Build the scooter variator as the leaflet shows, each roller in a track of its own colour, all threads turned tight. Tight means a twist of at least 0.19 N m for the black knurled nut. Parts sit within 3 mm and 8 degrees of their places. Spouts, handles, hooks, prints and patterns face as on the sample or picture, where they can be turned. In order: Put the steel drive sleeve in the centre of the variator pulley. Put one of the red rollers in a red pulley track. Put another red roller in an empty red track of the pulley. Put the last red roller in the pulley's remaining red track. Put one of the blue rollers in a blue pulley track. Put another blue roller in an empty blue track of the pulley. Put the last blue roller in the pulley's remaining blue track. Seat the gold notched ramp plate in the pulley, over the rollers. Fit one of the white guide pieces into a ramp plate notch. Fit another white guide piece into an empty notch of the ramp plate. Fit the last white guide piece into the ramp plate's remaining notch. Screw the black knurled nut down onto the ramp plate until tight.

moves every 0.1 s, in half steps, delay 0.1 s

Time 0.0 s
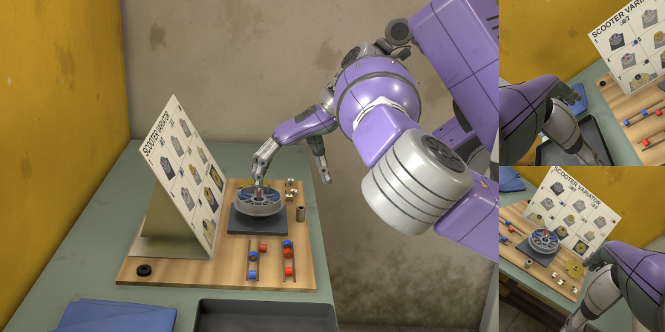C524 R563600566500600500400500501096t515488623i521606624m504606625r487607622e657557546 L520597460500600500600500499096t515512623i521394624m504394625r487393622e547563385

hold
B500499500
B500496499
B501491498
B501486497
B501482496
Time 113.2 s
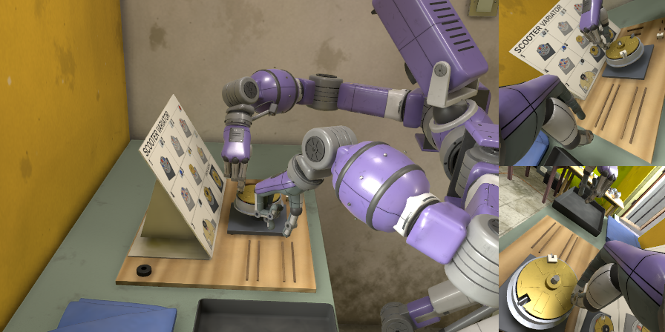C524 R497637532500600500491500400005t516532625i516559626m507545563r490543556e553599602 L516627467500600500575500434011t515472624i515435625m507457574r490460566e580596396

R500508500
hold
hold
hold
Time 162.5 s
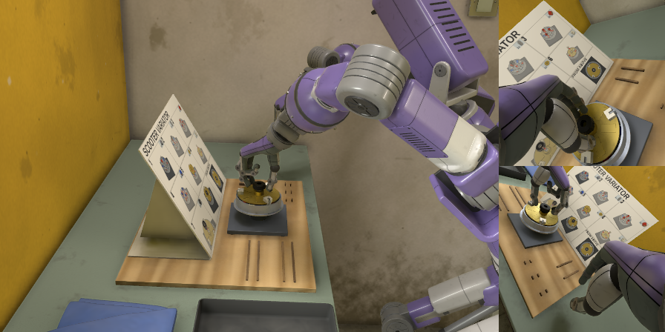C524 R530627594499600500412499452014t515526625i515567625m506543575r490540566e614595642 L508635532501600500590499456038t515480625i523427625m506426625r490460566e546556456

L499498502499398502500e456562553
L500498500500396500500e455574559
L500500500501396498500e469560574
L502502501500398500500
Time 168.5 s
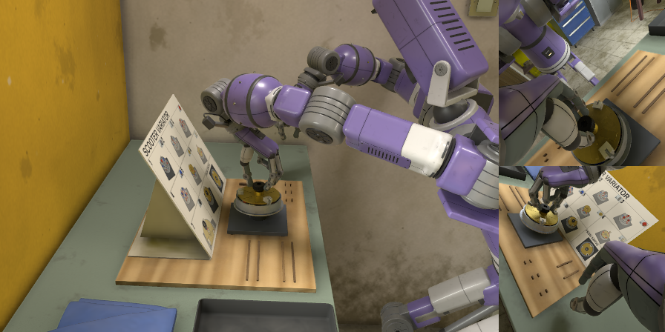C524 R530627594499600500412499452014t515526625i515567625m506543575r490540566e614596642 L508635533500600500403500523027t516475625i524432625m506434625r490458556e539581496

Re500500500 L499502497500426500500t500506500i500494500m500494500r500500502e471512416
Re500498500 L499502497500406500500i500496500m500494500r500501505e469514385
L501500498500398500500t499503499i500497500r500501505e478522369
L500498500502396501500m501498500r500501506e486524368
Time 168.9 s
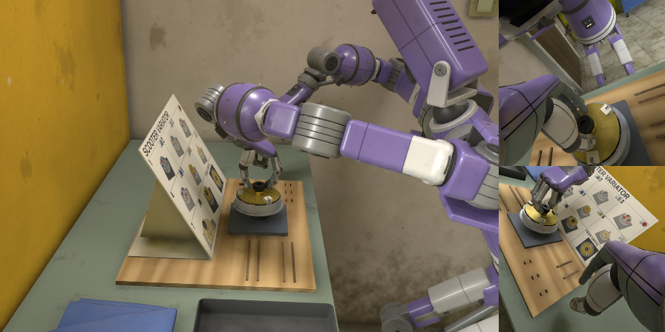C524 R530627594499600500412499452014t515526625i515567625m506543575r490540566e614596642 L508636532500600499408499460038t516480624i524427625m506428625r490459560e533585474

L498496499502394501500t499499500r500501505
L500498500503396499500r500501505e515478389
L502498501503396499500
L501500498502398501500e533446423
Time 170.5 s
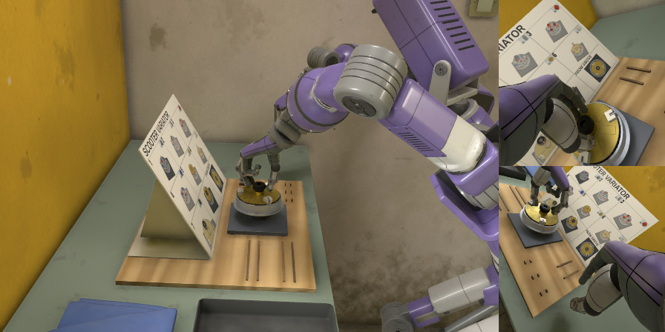C524 R530627594499600500412499452014t515526625i515567625m506543575r490540566e614596642 L508635532501600500594499467037t515479624i524427625m507427625r490460566e546556456

L499500502499398502500e456564553
L500500500500394500500e456574562
L501500498501394498500
L502502501498402499500
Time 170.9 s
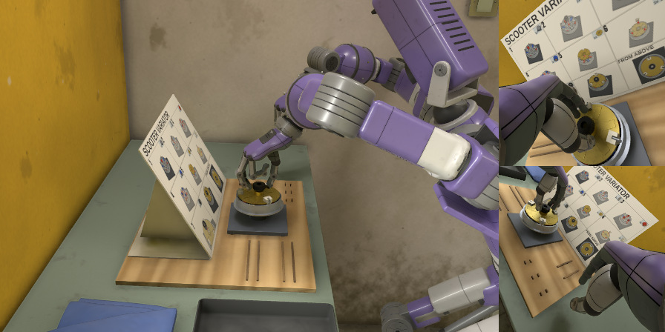C524 R530627594499600500412499452014t515526625i515567625m506543575r490540566e614596642 L508635532500600501591500542037t515479624i524427625m507427625r490460566e538568469

L504502502498416499500
L502502501500440500500e504506547
L500500500500468500500
L500500500
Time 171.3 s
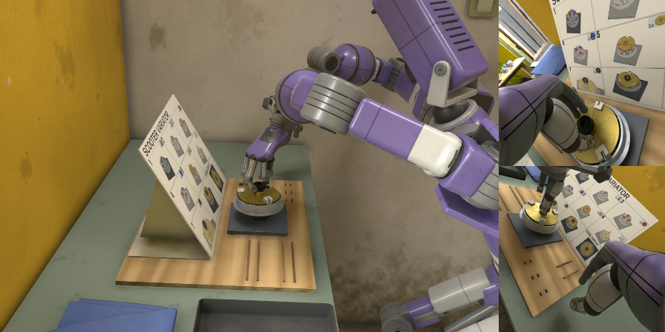C524 R530627594499600500412499452014t515526625i515567625m506543575r490540566e614596642 L508635532500600500562500578037t515479624i524427625m507427625r490460566e539570481

hold
hold
L500500500500500500500t500496500i500503500m500503500
L500500500500498500500t500495500i500504500m500504500
Lt500495500i500504500
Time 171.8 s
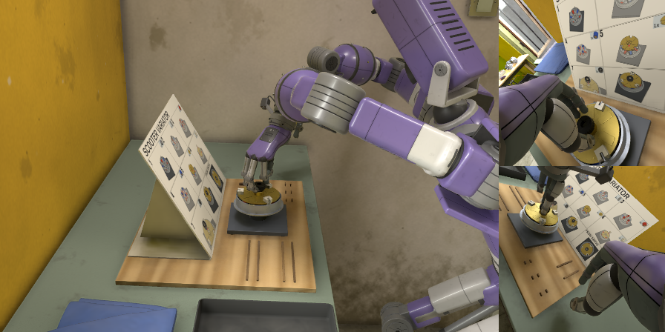C524 R530627594499600500412499452014t515526625i515567625m506543575r490540566e614596642 L508635532500600500561500579032t515477624i524429625m507429625r490460566e539570481

Lt500495500i500504500m500504500
Lt500496500i500504500m500504500
L500500500500504500500t500501500i500504501m500504501
L500500500500526500500i500504500m500499500
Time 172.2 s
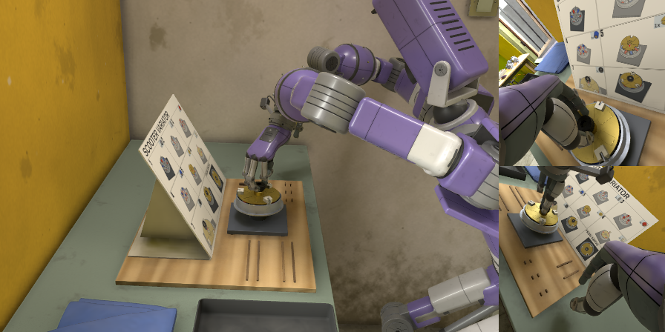C524 R530627594499600500412499452014t515526625i515567625m506543575r490540566e614596642 L508635532500600500562500578026t515474625i524433626m507433625r490460566e539570481

L500500500500554500500t500494498i499501499m500501499
L500502500500580500500t501486497i499504498m500504498r500499498
L500500500500596500500t501481495i499507498m499508498r500500497e492510412
L500500500500602500500t501481495i499509498m499508498
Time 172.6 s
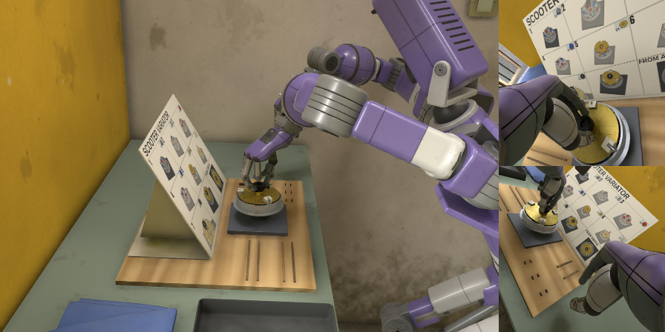C524 R530627594499600499412499452014t515526625i515567625m506543575r490540566e614596642 L508635533500600500594500533023t515472624i524434625m506433625r490459564e537570467

L498500499501600498500m499508497r500500497
L498500499501602498500m500508497r500500497e508520404
L500500500502604501500
L500500500502598501500r500499497e511530429
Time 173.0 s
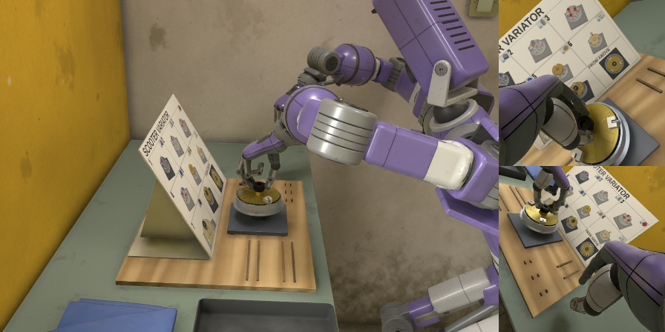C524 R530627594499600500412499452014t515526625i515567625m506543575r490540566e614596642 L508635532500600499591500459022t515472624i524435625m506434625r490460561e539575448

L498500499501596498500
L498500499501590498500
L500500500502586501500r500499497
L500500500502582501500e492536499
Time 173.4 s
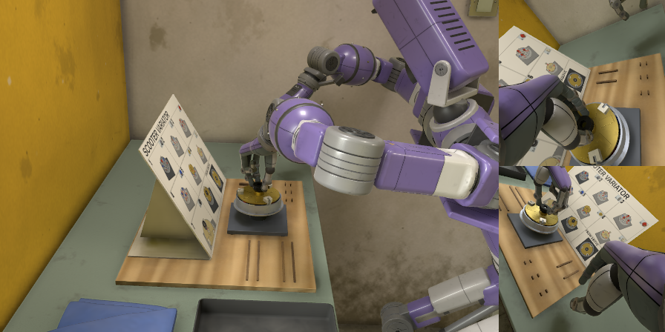C524 R530627594499600500412499452014t515526625i515567625m506543575r490540566e614596642 L508635532500600500544500410022t515472624i524435625m506434625r490459558e539583439

L499500502500584500500
L499500502499584502500e484536528
L499500502500590500500
L499500502500598500500
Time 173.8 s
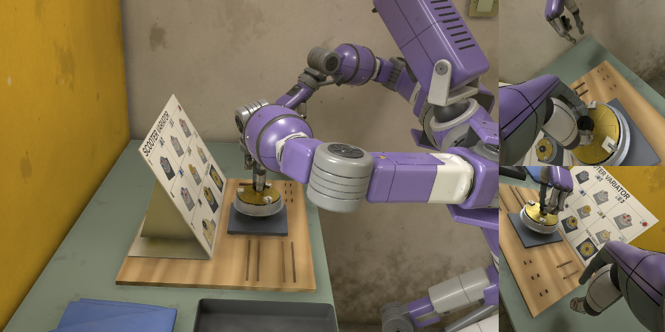C524 R530627594499600500412499452014t515526625i515567625m506543575r490540566e614595642 L508635532500600500482500402022t516472624i524435625m506435625r490458556e536591445

L499500502500604500500
L501500503499604502500t500481494r500499499e481508605
L501500503497604501500
L502500501497602501500
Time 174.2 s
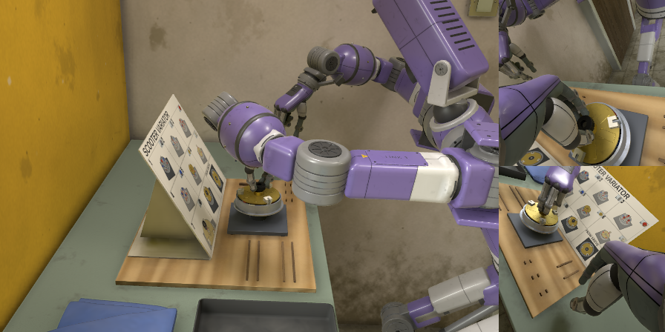C524 R530627594499600500412499452014t515526625i515567625m506543575r490540566e614595642 L508636532500600501418501442022t516472624i524435625m506435625r490457556e532595466

L502500501497588501500
L502500501497568501500e508486584
L502500501497560501500t499482494e513472571
L504500502497558501500e519452567
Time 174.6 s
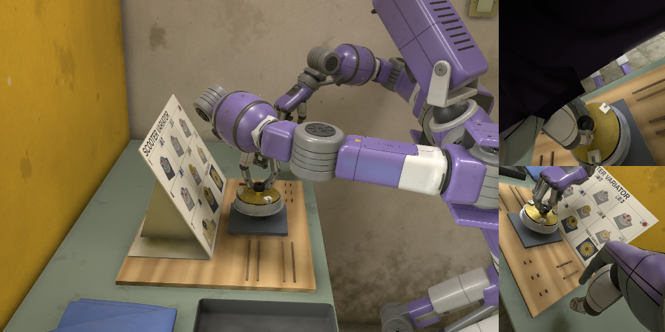C524 R530627594499600500412499452014t515526625i515567625m506543575r490540566e614596642 L508636532501600502400501494022t516472624i524435625m506435625r490457555e534592484

L504500502497556501500e525444569
Re500500500 L502500501497554503500e531448570
L502498501497538503500e526468550
hold
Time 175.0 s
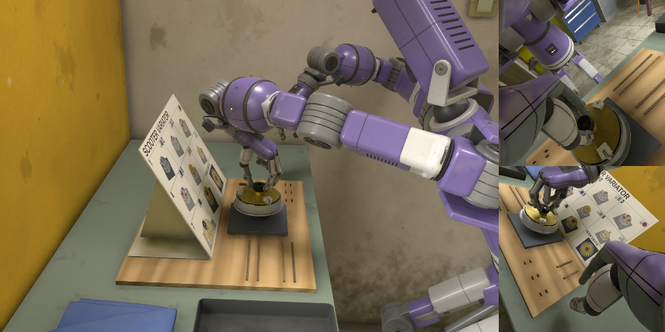C524 R530627594499600500412499452014t515526625i515567625m506543575r490540566e614596642 L508636532500600501405500530022t516472624i524435625m506435625r490457555e539582497

L500498500497504501500
hold
Lt498484496i499507498m500507498
Lt499493498i500503499m500503499
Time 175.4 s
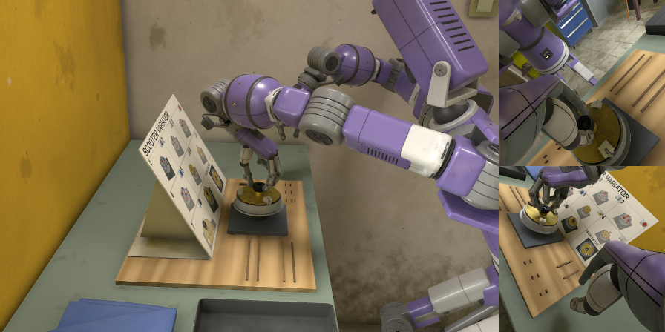C524 R530627594499600500412499452014t515526625i515567625m506543575r490540566e614596642 L508636532500600501405500532022t516472624i524434625m506435625r490457555e539582497

L502500501497498501500t500501500i500499500m500500499
Lt500501500m500499500
Lt500502500i500498500m500498500
L501498498497482501500t499502500i500498500m500498500
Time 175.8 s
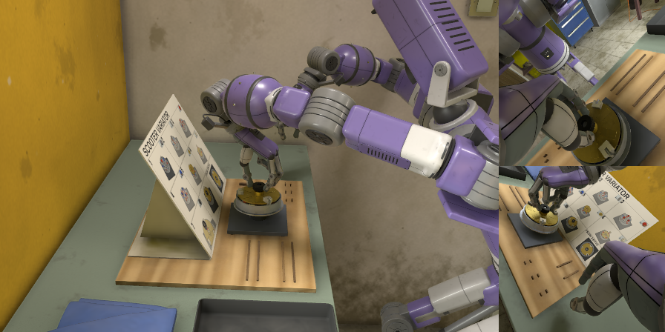C524 R530627594499600500412499452014t515526625i515567625m506543575r490540566e614596642 L508636533500600501405500531026t516474624i524433625m506433625r490457555e539582497

L501500498498456499500t499503500i500496500m500496500e482504460
Re500498500 L499500497500430500500t499505500i500495500m500495500r500502504e474510424
Re502498501 L499502497500410500500r500501505e470514392
L501500498500398500500r500500507e474520372
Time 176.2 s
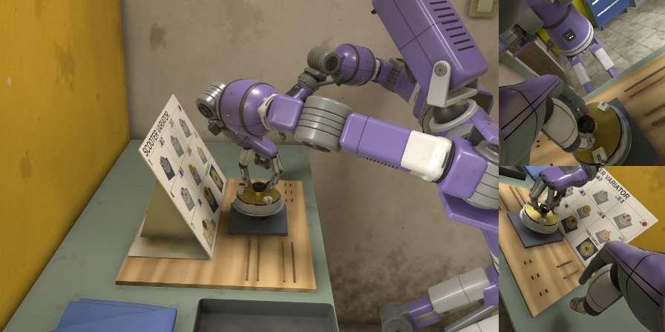C524 R530627594499600500412499452014t515526625i515567625m506543575r490540566e614596642 L508636533500600500401500483036t515479624i524428625m506428625r490458558e535584483

L501498498500394500500t500501500r500501506e486524364
L499496497500394500500r500501505
L500498500502394501500r500502503
L500502500502394501500
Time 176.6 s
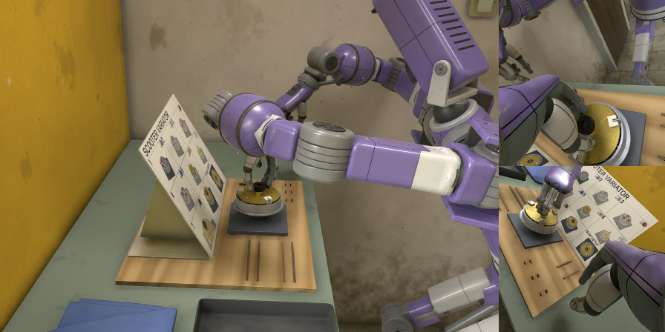C524 R530627594499600499412499452014t515526625i515567625m506543575r490540566e614596642 L508635533499600499444499417037t515480624i524427625m506427625r490459565e534585456

L501500498503396499500r500500501e529450421
L501500498503400499500
L503502499500406500500
L503502499500418500500e539404506
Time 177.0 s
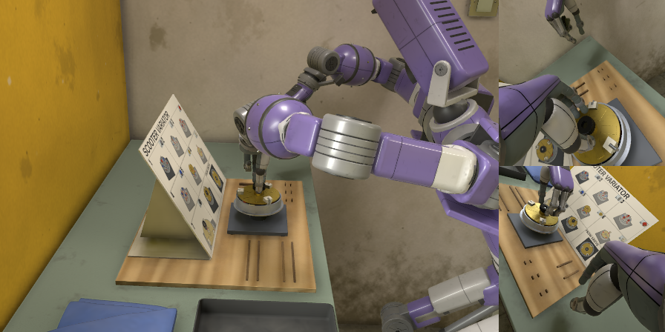C524 R530627594499600500412499452014t515526625i515567625m506543575r490540566e614596642 L508636532500600500514500401038t515480624i524427625m506427625r490460566e541572443

L502500501500430500500
L500500500500442500500
L501500498500444500500e532430546
L501500498500442500500e518462529
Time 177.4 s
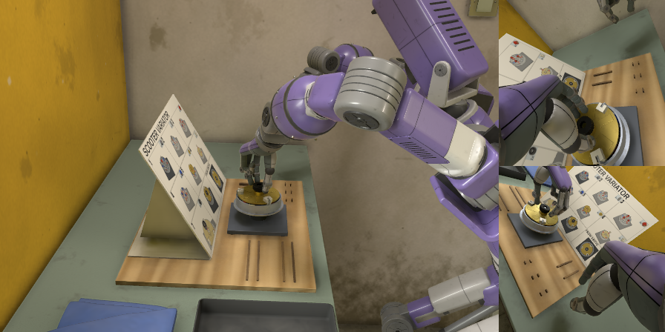C524 R530627594499600500412499452014t515526625i515567625m506543575r490540566e614596642 L508636532500600500558500418038t515480624i524427625m506427625r490459566e549553452

L500500500500438500500e504488521
L497500501500434500500e494504519
L497500501502424501500e481520520
L499500502502410501500e468538530
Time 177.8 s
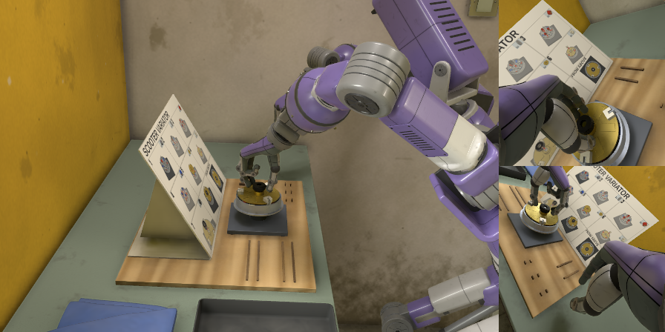C524 R530627594499600500412499452014t515526625i515567625m506543575r490540566e614596642 L508636532500600500590500457038t515480624i524427625m506427625r490459566e548554456

L499500502500400500500e458554547
L499500502500394500500e453570558
L500500500500394500500e458576569
L501502498498394499500
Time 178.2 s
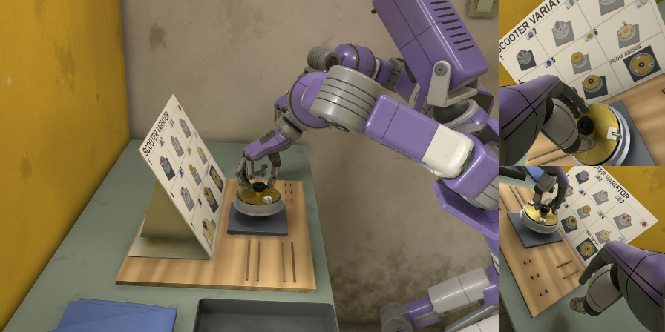C524 R530627594499600500412499452014t515526625i515567625m506543575r490540566e614596642 L508635532499600501595500532038t515480624i524427625m506427625r490459566e538567467

L502502501499402497500
L503502503500418500500e504510567
L502502501498440499500
L500500500498470499500
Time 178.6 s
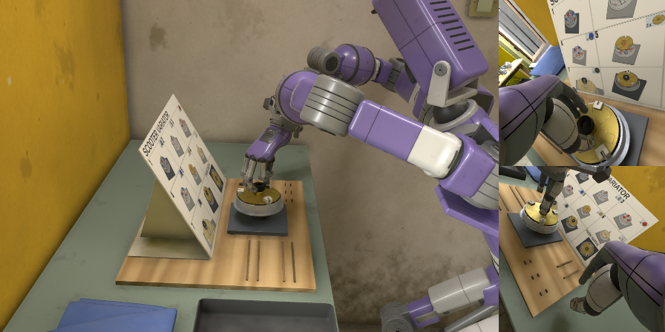C524 R530627594499600500412499452014t515526625i515567625m506543575r490540566e614596642 L508635532500600500559500581038t515480624i524427625m506427625r490459566e538571482

hold
hold
L500500500500500500500t500496500i500504500m500504500
L500500500500498500500t500495500i500505500
Lt500495500i500505500m500504500
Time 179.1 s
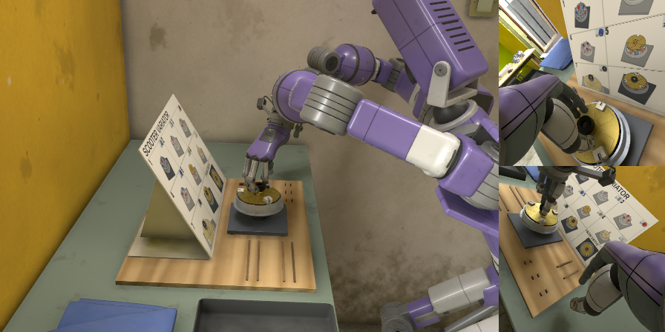C524 R530627594499600500412499452014t515526625i515567625m506543575r490540566e614596642 L508635532500600500555500583034t515478624i524429625m506429625r490459566e538572483

Lt500496500i500505500m500504500
Lt500496500i500505500m500504500
L500500500500504500500t500496500i500505500m500504500
L500500500500528500500t500498500i499502500m500501500
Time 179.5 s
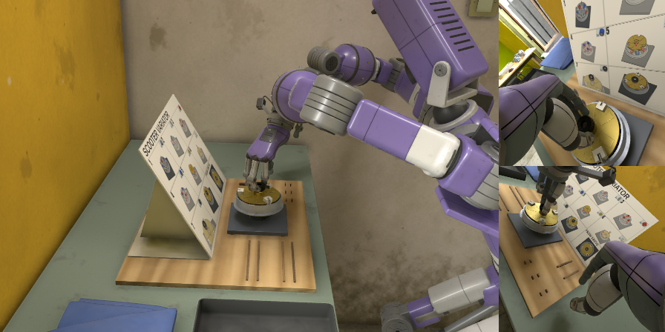C524 R530627594499600500412499452014t515526625i515567625m506543575r490540566e614596642 L508635532500600500555500583025t515474625i524434626m506433625r490459566e538572482

L500500500500556500500t500491498i499504499m500503499r500500498e499484461
L500502500500582500500t501484495i498507497m500506497r500500497
L500502500501596498500t501482494i499509497m500508497e491508414
L500500500501602498500t501481494i499510497m500509497r500500497
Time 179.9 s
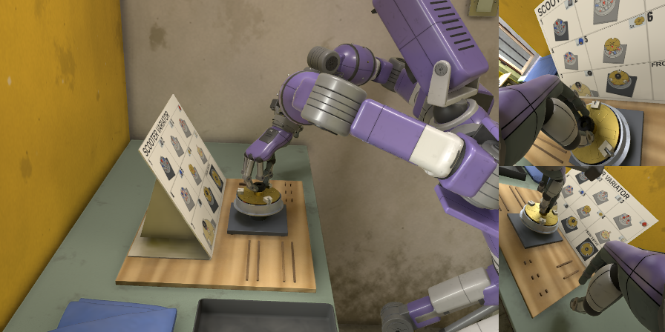C524 R530627594499600499412499452014t515526625i515567625m506543575r490540566e614596642 L508636532500600499588500548023t515472624i524435625m506434625r490459564e537570469

L500500500502602501500t501482495i499511497r500500497
L500500500502606501500
L500500500501604498500t502482495m499509497r500499497e511524407
L502500501500600500500
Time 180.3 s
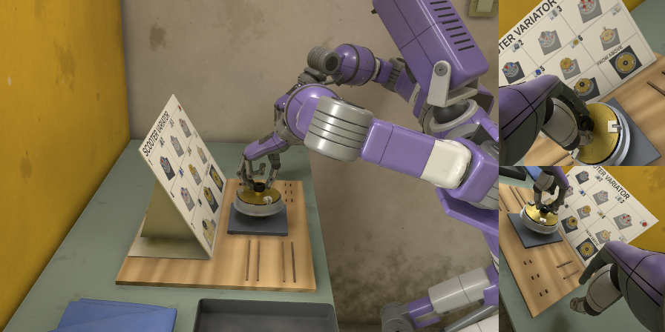C524 R530627594499600500412499452014t515526625i515567625m506543575r490540566e614596642 L508636532500600500596500473022t515472624i524436625m507435625r490459561e538575448

L503500499500598500500
L501500498501592498500r500499497e506530459
L500500500501588498500
L502500501500586500500
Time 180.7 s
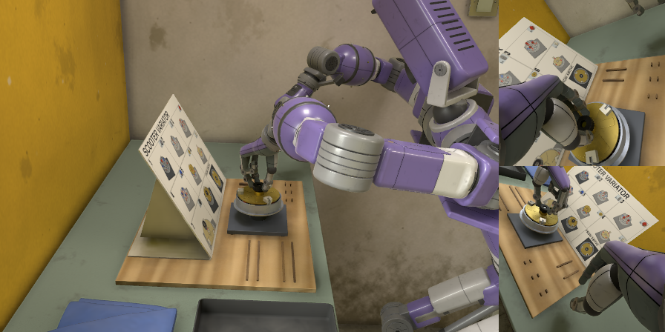C524 R530627594499600500412499452014t515526625i515567625m506543575r490540566e614596642 L508636532500600499554500416022t515472624i524435625m506434625r490458557e539582439

L500500500500586500500e482580512
L500500500500592500500
L500500500500598500500
L500500500500606500500
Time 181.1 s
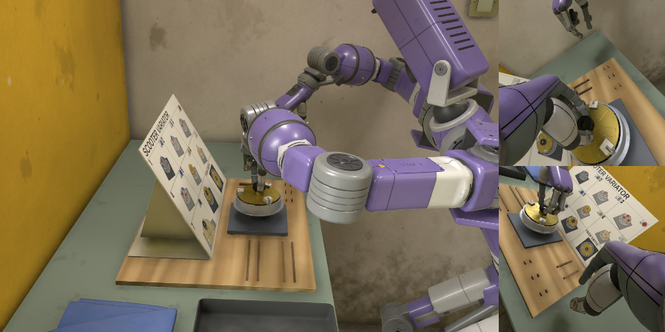C524 R530627594499600500412499452014t515526625i515567625m506543575r490540566e614596642 L508636532500600500491500400022t515472624i524435625m506435625r490458556e535596445

L500500500500608500500
L500500500500606500500e487496603
L500500500499606502500
L500500500499600502500
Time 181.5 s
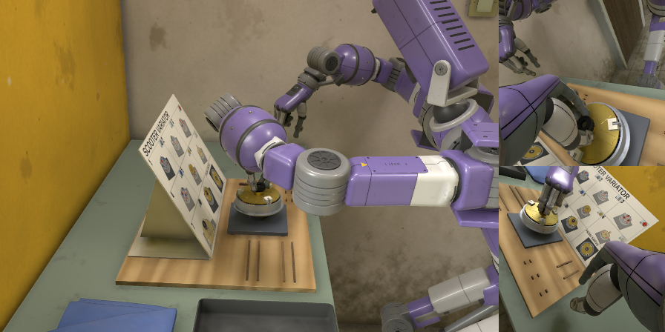C524 R530627594499600500412499452014t515526625i515567625m506543575r490540566e614596642 L508636532501600501422501437022t515472624i524435625m506435625r490458556e532597467

L500500500497586501500e510480600
L502500501497568503500e511470576
L502500501497560503500e516460565
L502502501497556501500e523446564
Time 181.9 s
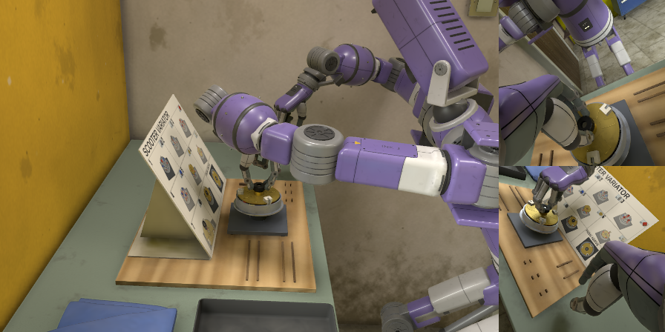C524 R530627594499600500412499452014t515526625i515567625m506543575r490540566e614596642 L508636532501600501400501497022t516473624i524436625m506436625r490458556e534592485

L500500500499556502500e526440566
L498500499499552502500t500480494i498508498m500506498r500499499e529452560
L498500499498532504500
hold
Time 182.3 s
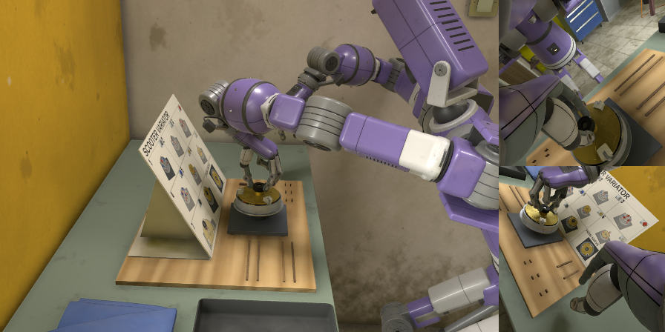C524 R530627594499600500412499452014t515526625i515567625m506543575r490540566e614596642 L508636532501600501405500531022t517473624i524436625m506436625r490457555e539583497

L498500499497502501500
hold
hold
L499500497499498502500t498485496i499507498m500505498
